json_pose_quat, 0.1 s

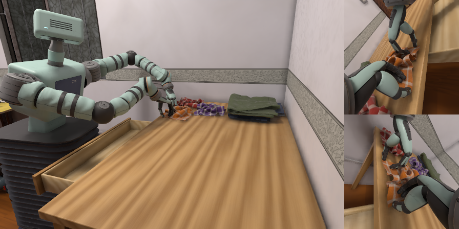R 561 196 793, 1 0 -100, 81 58 1, 20, tips 13 24 104, 18 56 105, 4 57 105. L 566 309 793, 0 0 -100, -67 74 0, 22, tips 13 -22 104, 18 -56 105, 4 -58 105. Base. Camera 843 -876 1160, -22 93 -31, 98 21 -4
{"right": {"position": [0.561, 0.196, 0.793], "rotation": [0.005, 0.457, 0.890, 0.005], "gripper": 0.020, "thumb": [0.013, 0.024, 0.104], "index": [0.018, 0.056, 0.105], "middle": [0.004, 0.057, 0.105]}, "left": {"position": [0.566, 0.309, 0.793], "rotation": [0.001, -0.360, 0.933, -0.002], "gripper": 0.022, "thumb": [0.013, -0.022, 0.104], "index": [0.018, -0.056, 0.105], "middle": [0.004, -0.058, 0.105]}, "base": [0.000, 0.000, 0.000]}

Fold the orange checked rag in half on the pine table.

{"right": {"position": [0.560, 0.195, 0.790], "rotation": [0.003, 0.456, 0.890, 0.002], "gripper": 0.000, "thumb": [0.015, 0.045, 0.097], "index": [0.018, 0.043, 0.101], "middle": [0.004, 0.050, 0.103]}, "left": {"position": [0.567, 0.309, 0.791], "rotation": [0.001, -0.360, 0.933, -0.003], "gripper": 0.000, "thumb": [0.015, -0.045, 0.097], "index": [0.017, -0.042, 0.100], "middle": [0.004, -0.050, 0.102]}}
